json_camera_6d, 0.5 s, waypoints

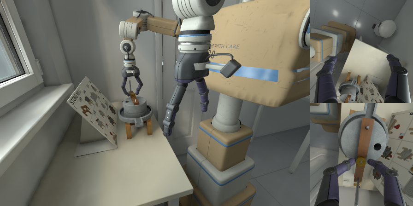R -121 -55 769, 3 91 42, -91 20 -37, 30, tips 0 -23 146, 0 23 146. L 80 33 335, 3 91 42, -74 31 -60, 126, tips 0 73 146, 0 -72 147. Base. Camera 469, -3 -91 -42
{"right": {"position": [-0.121, -0.055, 0.769], "rotation": [0.420, 0.373, -0.827, -0.907, 0.201, -0.370], "gripper": 0.030, "thumb": [0.000, -0.023, 0.146], "index": [0.000, 0.023, 0.146]}, "left": {"position": [0.080, 0.033, 0.335], "rotation": [0.677, 0.288, -0.677, -0.735, 0.307, -0.604], "gripper": 0.126, "thumb": [0.000, 0.073, 0.146], "index": [0.000, -0.072, 0.147]}, "base": [0.000, 0.000, 0.000]}

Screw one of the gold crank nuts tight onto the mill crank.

{"right": {"position": [-0.120, -0.060, 0.767], "rotation": [0.993, 0.030, -0.114, -0.116, 0.415, -0.902], "gripper": 0.037, "thumb": [0.000, -0.027, 0.146], "index": [0.000, 0.027, 0.146]}, "left": {"position": [0.080, 0.033, 0.335], "rotation": [0.677, 0.288, -0.678, -0.735, 0.306, -0.605], "gripper": 0.126, "thumb": [0.000, 0.074, 0.146], "index": [0.000, -0.073, 0.147]}, "base": [0.000, 0.000, 0.000]}
